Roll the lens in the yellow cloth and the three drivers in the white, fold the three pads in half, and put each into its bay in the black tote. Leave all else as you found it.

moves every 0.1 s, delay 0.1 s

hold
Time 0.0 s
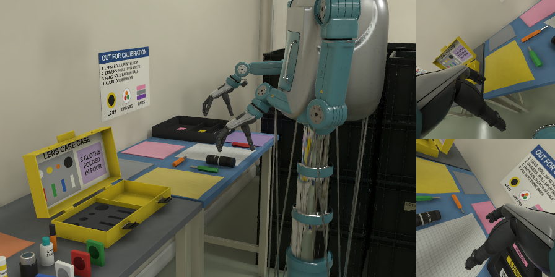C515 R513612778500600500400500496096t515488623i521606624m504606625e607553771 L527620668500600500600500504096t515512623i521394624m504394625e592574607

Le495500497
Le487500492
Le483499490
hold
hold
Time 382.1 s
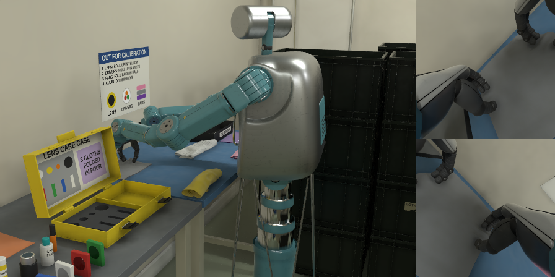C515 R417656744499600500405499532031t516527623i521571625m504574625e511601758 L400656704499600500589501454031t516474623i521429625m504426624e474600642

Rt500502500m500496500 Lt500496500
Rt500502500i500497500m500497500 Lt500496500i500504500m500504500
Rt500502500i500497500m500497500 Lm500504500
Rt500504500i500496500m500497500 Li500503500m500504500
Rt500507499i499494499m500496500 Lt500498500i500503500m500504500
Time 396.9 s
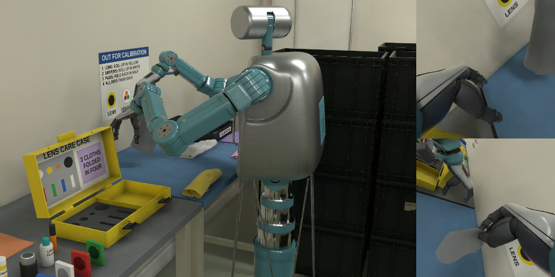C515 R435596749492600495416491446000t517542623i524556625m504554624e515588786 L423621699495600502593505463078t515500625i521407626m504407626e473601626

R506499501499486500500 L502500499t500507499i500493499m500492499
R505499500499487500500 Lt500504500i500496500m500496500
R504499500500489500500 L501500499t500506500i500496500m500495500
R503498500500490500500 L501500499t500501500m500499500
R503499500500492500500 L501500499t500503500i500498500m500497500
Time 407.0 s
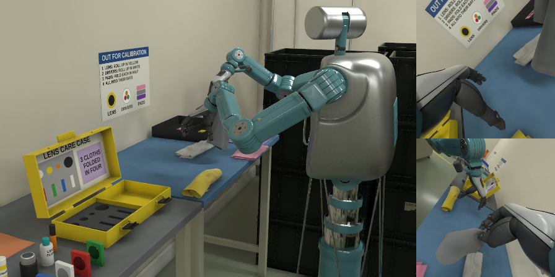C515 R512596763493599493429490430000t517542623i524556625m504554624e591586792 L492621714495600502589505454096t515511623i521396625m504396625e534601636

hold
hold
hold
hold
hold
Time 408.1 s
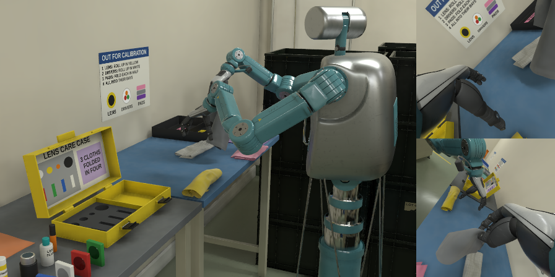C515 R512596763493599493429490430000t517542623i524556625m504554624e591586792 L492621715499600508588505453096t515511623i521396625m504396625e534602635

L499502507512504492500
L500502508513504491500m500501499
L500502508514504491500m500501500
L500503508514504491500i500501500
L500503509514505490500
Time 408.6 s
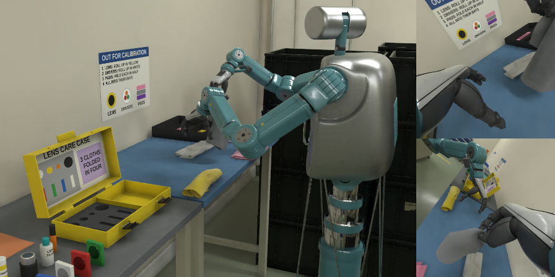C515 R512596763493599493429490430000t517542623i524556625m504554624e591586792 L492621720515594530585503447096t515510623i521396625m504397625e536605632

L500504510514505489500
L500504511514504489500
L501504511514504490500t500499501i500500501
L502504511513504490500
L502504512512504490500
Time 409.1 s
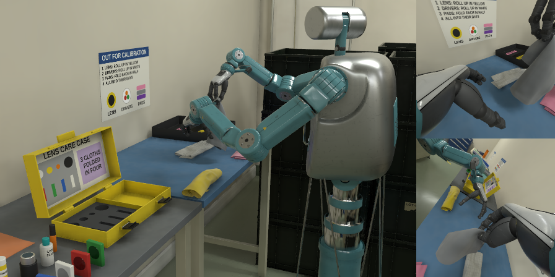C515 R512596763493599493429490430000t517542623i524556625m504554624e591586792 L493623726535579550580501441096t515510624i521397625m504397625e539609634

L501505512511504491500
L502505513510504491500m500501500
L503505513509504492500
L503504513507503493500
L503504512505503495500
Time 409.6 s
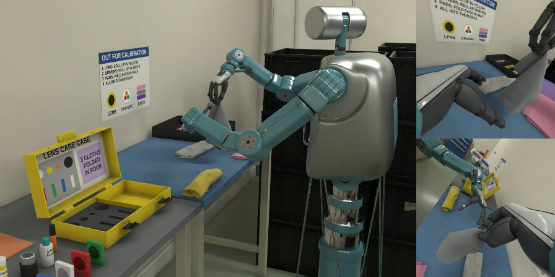C515 R512596763493599493429490430000t517542623i524556625m504554624e591586792 L495625733552560560576500435096t515509624i521397625m504397625e541610640

L504504512504503496500
L505505512503503497500
L507506513503503498500
L508507514502503498500
L509508515502503498500
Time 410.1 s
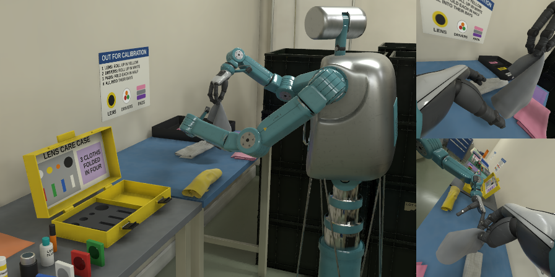C515 R512596763493599493429490430000t517542623i524556625m504554624e591586792 L498627740560551561572500430096t515509624i521397625m504398625e541610648

L509508515
L510508515501502499500
L510508514501503499500
L508507512501502499500
L507506509501501499500
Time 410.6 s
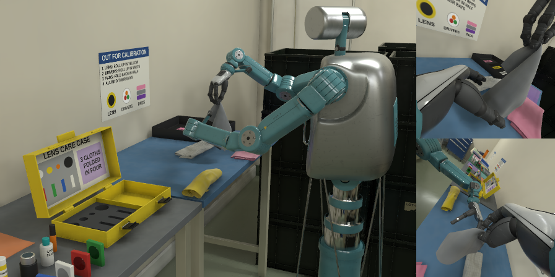C515 R512596763493599493429490430000t517542623i524556625m504554624e591586792 L503631748564548560568500427096t515509624i521397625m504398625e543609655

L505505506
L503503503500501500500
hold
hold
Lt500497500i500503500m500502500
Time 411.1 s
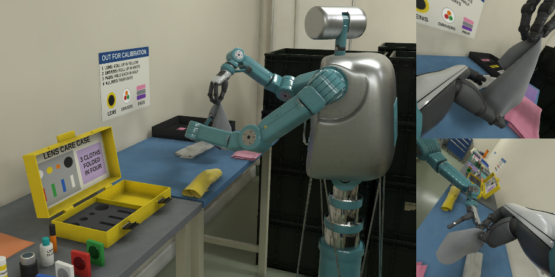C515 R512596763493599493429490430000t517542623i524556625m504554624e591586792 L506633751566547559567500425096t515509624i521398625m504398625e544609657

Lt500496501i500503501m500501500
Lt500491502i500505501m500503500
Lt500499500i500501500m500501500
Lt500496500i500503500m500502500
Lt499503499i500499499m500502500
Lt499499500i500501500
Lt500490501i500506501m500505500
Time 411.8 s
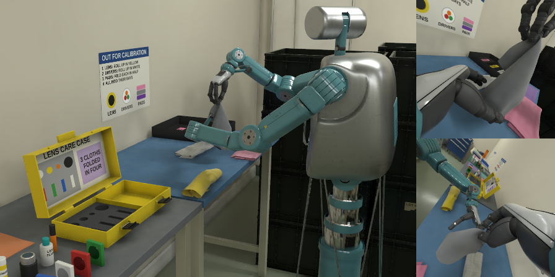C515 R512596763493599493429490430000t517542623i524556625m504554624e591586792 L506633750566547559567500426086t515503625i521403626m504401625e544609657

Lt500499500i499500500m500501500
Lt500495500i500504500m500502500
Lt500504499i500498499m500502500
Li500498500m500501500
Lt500495500i500503500m500504500
Lt500501500i500500499m500501500
Lt500495500i500504500m500502500
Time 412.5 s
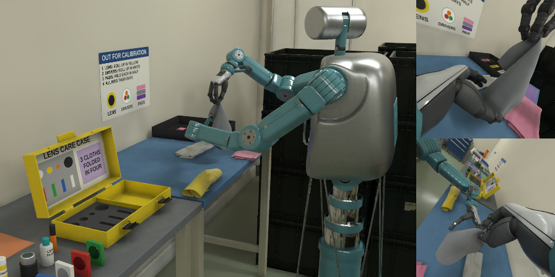C515 R512596763493599493429490430000t517542623i524556625m504554624e591586792 L506633750566547559567500426076t515497625i521407626m504406625e544609657

Lt500503499i500499499m500499500
Lt500501499i500502500m500502500
Lt500501500
Lt500493501i500505501m500504500
Lt500496500i500504500m500504500
Lt500494500i500504500m500502500
Lt500502499i500499499m500501500
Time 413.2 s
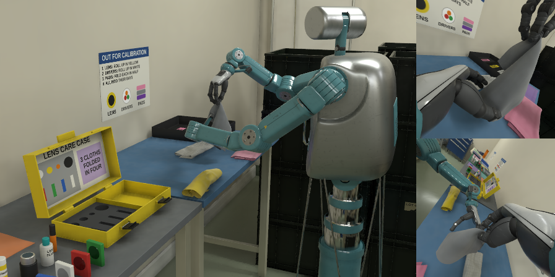C515 R512596763493599493429490430000t517542623i524556625m504554624e591586792 L506633750566547559567500426067t515493625i521412626m504411625e544609657

Lt500499500i500501500m500502500
Lt500492500i500506500m500505500
Lt500499500i500501500m500501500
Lt500493500i500505500m500502500
Lt500500499i500502500m500503500
Lt500498500i500502500m500501500
Lt500493500i500505500m500504500
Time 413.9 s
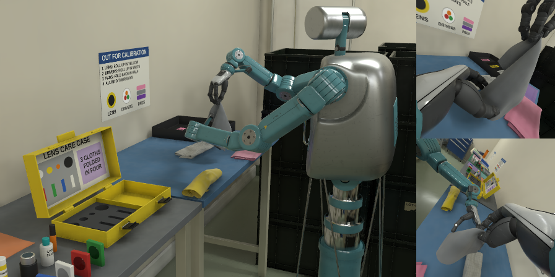C515 R512596763493599493429490430000t517542623i524556625m504554624e591586792 L506633750566547559567500426056t515488624i521417625m504416625e544609657

Lt500498500i500503500m500504500
Lt500495500i500504500m500503500
Lt500502500i501500500m500502500
Lt500499500i500503500m500503500
Lt500498500m500502500
Lt500490499i500507499m500503499
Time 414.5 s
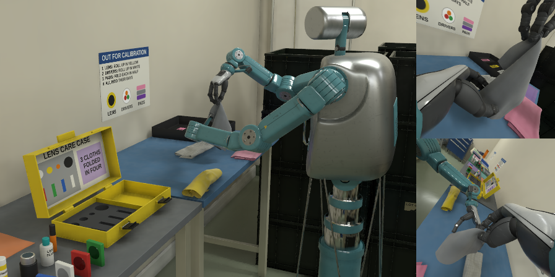C515 R512596763493599493429490430000t517542623i524556625m504554624e591586792 L506633750566547559567500426049t515484624i521421625m504420625e544609657

Lt501485498i500509499m500505499
Lt501486498i500509499m500506499
Lt500490498i500507499m500506499
Li500505499m500505500
Lt500499500i500503500
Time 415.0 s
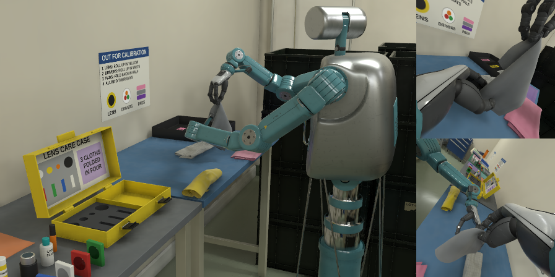C515 R512596763493599493429490430000t517542623i524556625m504554624e591586792 L506633750566547559567500426024t516468622i521433624m504427624e544609657

Lt500499500i500502500m500503500
Lt500497500i500503500m500503500
Lt500495499i500504499m500504499
Lt501490497i500508498m500505499
Lt501488496i500509498m500506499
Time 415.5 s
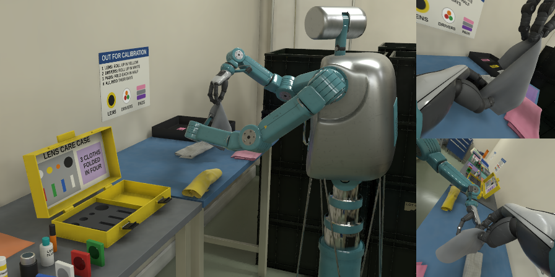C515 R512596763493599493429490430000t517542623i524556625m504554624e591586792 L506633750566547559567500426014t516464622i521438624m504432624e544609657

Lt501486495i499509497m500506499
Lt501486495i499510497m500506499
Lt501485494i499512496m500505499
Lt502484494i500513496m500505499
Lt502483493i500514495m500505499
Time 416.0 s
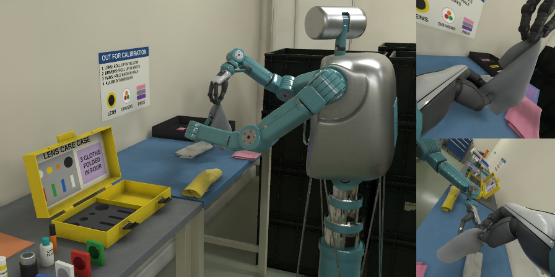C515 R512596763493599493429490430000t517542623i524556625m504554624e591586792 L506633750566547559567500426003t516458621i520441623m504440623e544609657

Lt502482492i500515494
Lt502481492i499516494m500505498
Lm500505498
Lm500505498
Lt501480491i499517493m500506498
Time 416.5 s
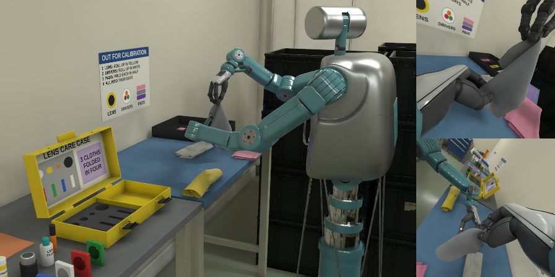C515 R512596763493599493429490430000t517542623i524556625m504554624e591586792 L506633750566547559567500426001t517458622i521441624m504442623e544609657

hold
hold
Li497518493
hold
Lm501505498
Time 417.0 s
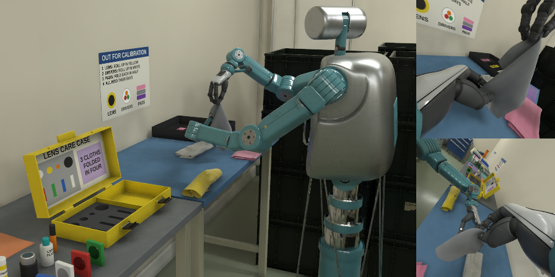C515 R512596763493599493429490430000t517542623i524556625m504554624e591586792 L506633750566547559567500426000t517458622i521442625m504444623e544609657

Lt502479490
Li500518493
Lm500505498
hold
Lt502478490m500506498
Li498518493
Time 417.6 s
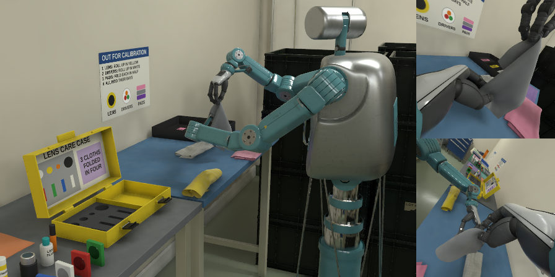C515 R512596763493599493429490430000t517542623i524556625m504554624e591586792 L506633750566547559567500426000t517459622i522442625m504444624e544609657

Lt502477490
Li499519492
Lm501506497
Lt503476489i500520492
hold
Lm500507497
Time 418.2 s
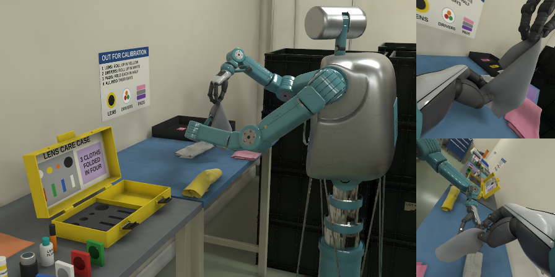C515 R512596763493599493429490430000t517542623i524556625m504554624e591586792 L506633750566547559567500426000t518459623i523443626m504445624e544609657

hold
Lt499475488
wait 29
R500501500500501500500 L499500499499500501500
R500502500500502500500 L499500497498499502500
R500502499500503500500 L499500495498499503500
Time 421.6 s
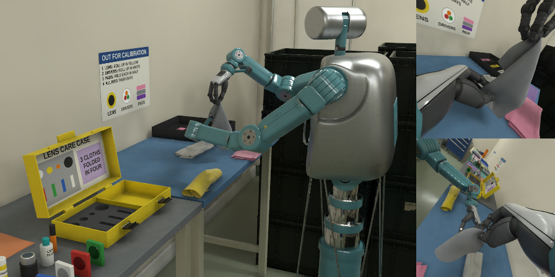C515 R512596763493599493428490431000t517542623i524556625m504554624e591586792 L505633750565548559567500426000t519459623i527444626m504447623e544609657

R500503499500504500500 L498500493498499504500
R500504500500506501500 L497500492497498505500
R500505500499507501500 L497501491496498505500
R501505499499507500500 L498500491496498506500
R500505499500507500500 L497499490496498507500
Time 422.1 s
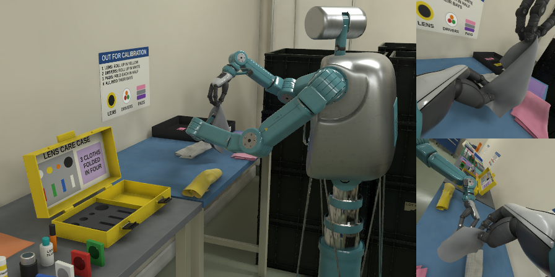C515 R512598762491599493422489438000t517542623i524556625m504554624e593589793 L504633746559557558569501428000t519459623i527444626m504447623e544611652

R500506499500508501500 L497498489495498507500
R501507499500509501500 L497499487494497507500
R501508499500510500500 L497498487494497508500
R500508498499510500500 L497497488494497509500
R500508498499510501500 L496497488494497509500m501505498e497499484
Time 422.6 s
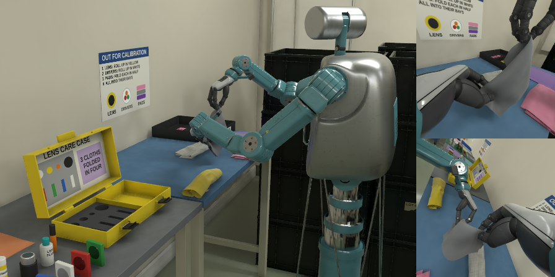C515 R512602762490599494413488452000t516542623i524556625m504554624e596593793 L502633739547570554573504431000t519459623i527444626m504447623e544613644

R500508499500511501500 L497496488493497509500
R500508498500511501500 L497495487493496509500
R500508498500511501500 L497495488492496509500
R501509499500511501500 L498495488492496509500
R501509499500512500500 L498493489492496509500
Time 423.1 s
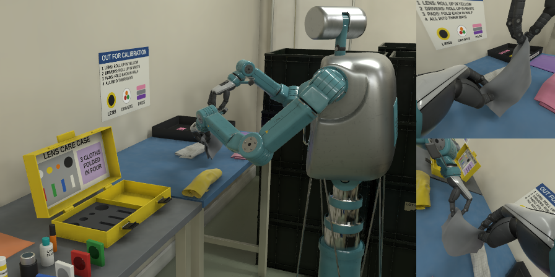C515 R512606761487599496405486471000t516542623i524556625m504555624e599598792 L499631733530584546576508436000t519459623i527444626m505447624e543612637

R500509498500512500500 L498493490492496508500t500475488
R500508498500511501500 L498493491492496508500m500506497
R500509498500511501500 L498493492492496509500
R500508498500511501500 L498492492492496509500
R500508498500510501500 L499492493492496508500
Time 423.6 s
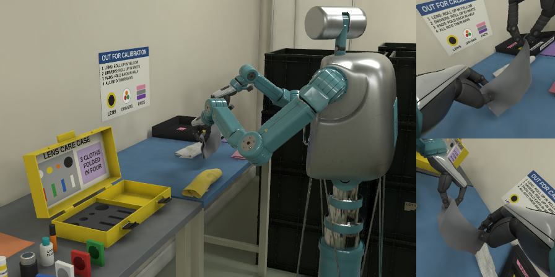C515 R512611760485599499401485492000t515542623i524555625m504555624e600602790 L498628727512593535580512441000t519459623i527444626m505447624e541611634

R500508499500510501500 L500493494492496507500
R501508499500510500500 L500493495492496507500
R501507498500510500500 L500493496493496507500
R500506498500509501500 L500493497493496506500
R500506499501508501500 L500494498493497505500t500475488
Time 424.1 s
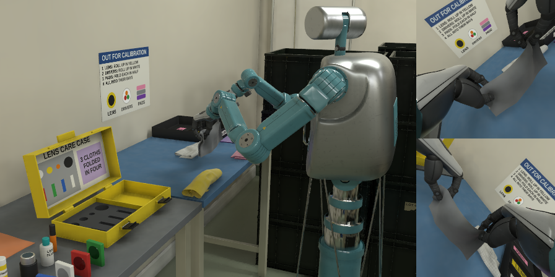C515 R512615759484599501402484510000t515542623i524555625m504555625e601606786 L497624723497597522582515445000t519459623i527444626m505447624e540609635

R500506499501507500500m501491496 L500494498494497505500
R500505499500506500500 L500494498495497505500
R500504499500506500500 L501495499496497504500i493519492
R500503499500505501500 L501496499496498503500
R500503499500504501500 L501497500497499502500
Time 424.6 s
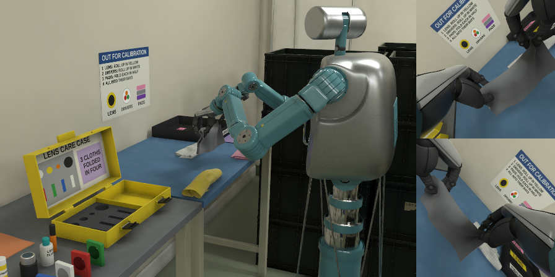C515 R512617759483599504404483523000t515542623i524555625m504556625e600608783 L497621722488598512584517448000t518459623i527444626m505446624e538607638

R500502500500502500500 L500498500498499502500
R500501500 Lt501474488
R500501500500501500500
L500500500499500500500
Lm500507496
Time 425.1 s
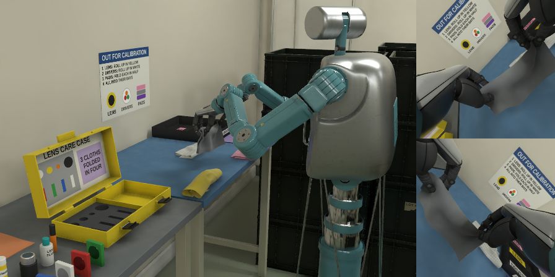C515 R512618759483598505405482526000t515542623i524555625m504556625e600609782 L496620722485598509584517449000t518458624i527444626m505446625e538607639

Li493520491
hold
hold
hold
hold
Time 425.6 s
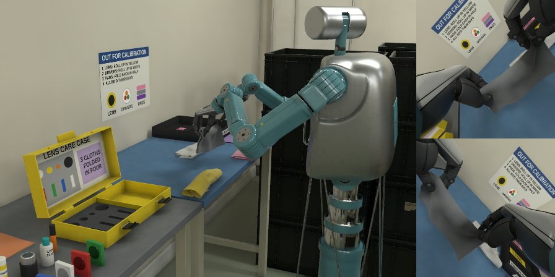C515 R512618759483598505405482526000t515542623i524555625m504556625e601609782 L496620722485599509584517449000t516458623i522443626m504447624e538607639

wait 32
Lt503474488
hold
Li498522490
hold
hold
hold
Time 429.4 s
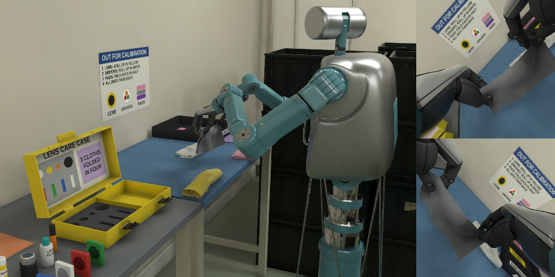C515 R512618759483598505405482526000t515542623i524555625m504556625e601609782 L496620722485599509584517449000t515457624i521442626m504446624e538607639

R503503499 L502503498501499501500
R505507498501500502500 L505508496501499502500
R507510498501501503500 L507511495501499502500
R509512498501502503500 L508513494502499503500
R510514498501501503500 L508515494502499503500
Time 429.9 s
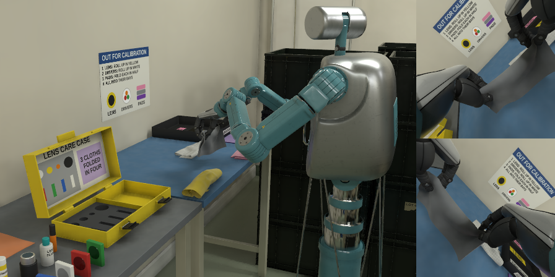C515 R514621758480598506406479527000t515542623i524555625m504556625e603611782 L499624720483598510584520450000t515457624i521442626m504446624e540609637

R511515497501501504500 L509516493502499503500
R511515496501501504500 L510516493502499504500
R511515496501501504500 L511516493502499504500
R511514496501501504500 L510516494502499504500
R511513497501501504500 L509515495502499504500e509507488
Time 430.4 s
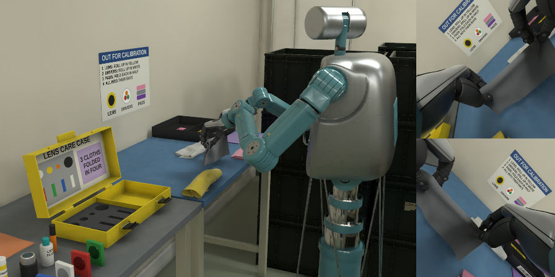C515 R520629756473596508408472528000t515542623i524555625m504556625e612617782 L504632717476596514584528453000t515457624i521442626m504446624e546615630

R510512497502500504500 L509513496502500504500
R510512496502500504500 L508511495502500503500
R511512496501500504500 L508512496502500503500
R510512496501500504500e516504502 L508511496502500504500
R510511496501500504500 L509510496502500504500
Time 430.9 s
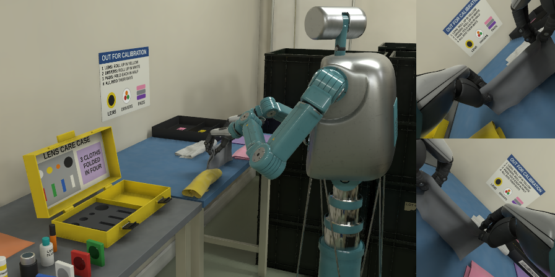C515 R525636754466594510411465527000t515542623i524555625m504556625e621622782 L508639715469594517582535454000t515457624i521442626m504446624e551619624

R510510496501500504500 L509510496502500503500
R511511496501500504500 L508511496502499503500
R511511496502500503500 L508510496502500504500
R510511496501500504500 L509510496502500504500
R510511496501500504500 L509510496502500504500
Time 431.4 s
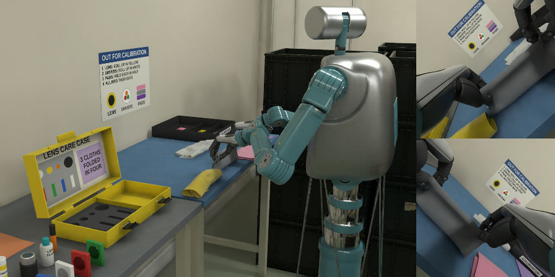C515 R531641752460591513413458526000t515542623i524555625m504556625e630624781 L512644713463591521579543456000t515457624i521442626m504446624e557622620

R511511496501500504500 L509510496502500504500
R511511496501500504500 L509510496502500503500
R511511496502500504500 L509510496502500503500
R510511496502500504500 L509509496502500504500
R510510496501500504500 L509508496502500504500
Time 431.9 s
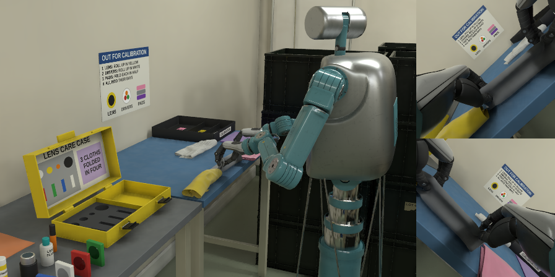C515 R536647750453587515417451525000t515542622i524555625m504556625e638627779 L517649711457587524576549458000t515457624i521442626m504446624e563625616

R510509496501500503500 L509508496502500503500
R510508496501500503500 L508507496502500503500
R509507496501500504500 L508505496501500503500
R510507496501500504500e511501499 L509505496501500503500e506501495
R510507497501500503500 L509505496502500503500e506501494
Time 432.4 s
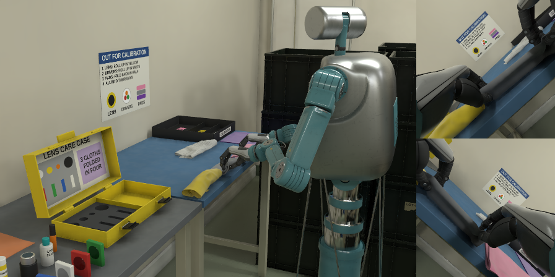C515 R541651748447583516420444524000t515542622i524555625m504556625e646628777 L522653709452584527573555459000t515457624i521442626m504446624e569626613

R509507497501500503500 L509505496502500503500e508501495
R509507496501500503500 L509504496502500503500
R509506496501500503500 L508504496501500503500
R508504497501500502500 L506504497501500502500
R505503498501500502500 L505502498501500502500
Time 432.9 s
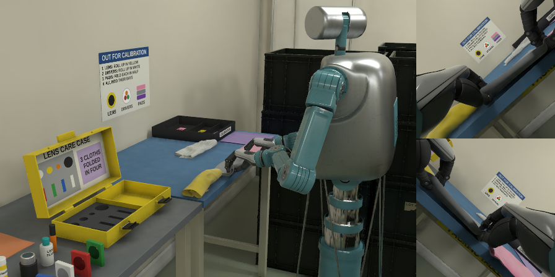C515 R546655746442580517424440523000t515542622i524555625m504556625e651628776 L526655707447580529570560461000t515457623i521442626m504446624e573627610

R503503499 L504502498
R502502499
hold
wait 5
L501500499t503476488
R501500500t503516494i497488495m500493497 L502500499t502482492i499518493m501506497
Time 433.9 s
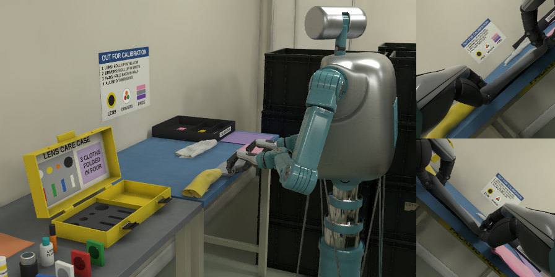C515 R547655745441579518424439523000t515542622i524555625m504556625e653628775 L527656707446579530569561461000t515457623i521442626m504445625e575627609

Rt501502499i497498498m500500498 L502500499t501498498i500506497m501499500
Rt500494502i498503500m500502500 L503500499t500505501i500502499m500498501
R501500500t501486502i498509500m501508500 L503500499t500512501i500495499m500491501
Rt501490502i499504501m501504501 L503500499t499508501i500499499m500495501
R501500500t501489500i499508500m500507500 L503500499t499511500i500493499m500491500
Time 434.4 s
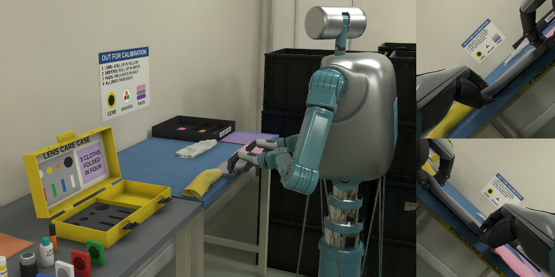C515 R547655745441579518424439523008t515536624i522559625m504559625e653628775 L528656706446579530569561461006t516463624i521441626m504442625e575627609

Rt500498500i500501500m500501500 L502500499t500503500i500499500m500498500
R501500499t500494500i500506500m500506500 L501500499t500506500i500494500m500494500
Rt500499500i500502500m500502500 L501500499t500502500i500497500m500498500
Rt500493500i500507500m500507500 L502500499t500507500i500492500m500493500
R501501500t500499500i500501500m500501500 L502501500t500502500i500498500m500499500
